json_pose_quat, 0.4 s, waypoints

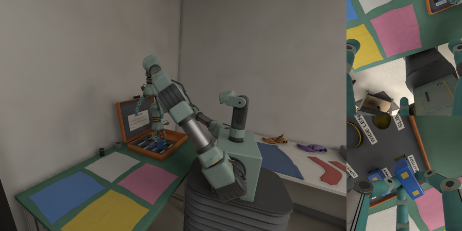R 514 -228 114, -12 3 -99, -42 90 8, 17, tips 0 -14 144, 25 13 147, -8 0 145. L 454 0 396, 0 0 -100, 0 -100 0, 142, tips 0 82 147, 71 -41 147, -71 -41 147. Base. Camera 92 736 622, 30 -91 -28, -95 -32 4
{"right": {"position": [0.514, -0.228, 0.114], "rotation": [0.054, 0.217, -0.974, -0.028], "gripper": 0.017, "thumb": [0.000, -0.014, 0.144], "index": [0.025, 0.013, 0.147], "middle": [-0.008, 0.000, 0.145]}, "left": {"position": [0.454, 0.000, 0.396], "rotation": [0.001, -1.000, 0.000, 0.001], "gripper": 0.142, "thumb": [0.000, 0.082, 0.147], "index": [0.071, -0.041, 0.147], "middle": [-0.071, -0.041, 0.147]}, "base": [0.000, 0.000, 0.000]}

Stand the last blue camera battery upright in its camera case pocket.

{"right": {"position": [0.515, -0.226, 0.089], "rotation": [0.054, 0.215, -0.975, -0.030], "gripper": 0.002, "thumb": [0.001, -0.012, 0.143], "index": [0.006, 0.003, 0.138], "middle": [0.003, 0.006, 0.141]}, "left": {"position": [0.453, -0.001, 0.396]}}
